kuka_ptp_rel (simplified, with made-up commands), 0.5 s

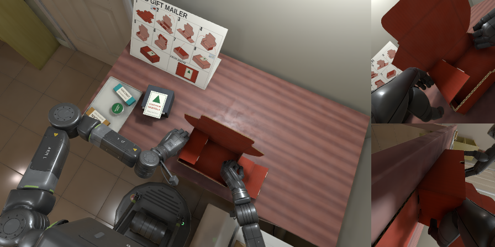R joints 8 61 -34 113 45 -12 -65, 472 -245 928, 89 -7 -44, 8 100 0, 0, tips 15 37 106, 19 50 108, 7 45 63, -10 43 56, -22 41 51. L joints 74 25 -95 119 22 -80 83, 424 -9 966, 20 -4 -98, -93 30 -20, 57, tips 15 -11 124, 17 -83 125, 4 -82 126, -12 -83 121, -28 -85 109. Torso joints 368. Base. Camera 273 -99 1870, 26 12 -96, 44 -90 1

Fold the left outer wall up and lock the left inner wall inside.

R: PTP_REL {A1 -0.18, A2 0.14, A3 -0.02, A4 -0.21, A5 0.18, A6 0.31, A7 -0.37}
R: GRIP(0.5)
L: PTP_REL {A1 3.82, A2 3.85, A3 -2.48, A4 -3.15, A5 8.46, A6 21.44, A7 -17.71}
L: GRIP(57.6)
L: SET_index({index_x 4.2, index_y 0.6, index_z 0.4})
SET_torso({t1 1.1})
SET_base({forward 0.1, left 0.3, turn_left -0.03})
